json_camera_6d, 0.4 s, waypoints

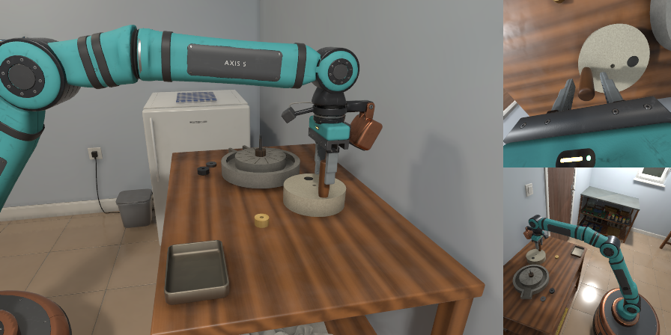R 162 14 741, 1 93 36, -18 -36 92, 48. Camera 1185, -1 -93 -37
{"arm": {"position": [0.162, 0.014, 0.741], "rotation": [-0.984, 0.074, -0.163, -0.179, -0.357, 0.917], "gripper": 0.048}}

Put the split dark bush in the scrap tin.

{"arm": {"position": [0.147, -0.061, 0.739], "rotation": [-0.984, 0.076, -0.161, -0.178, -0.360, 0.916], "gripper": 0.048}}
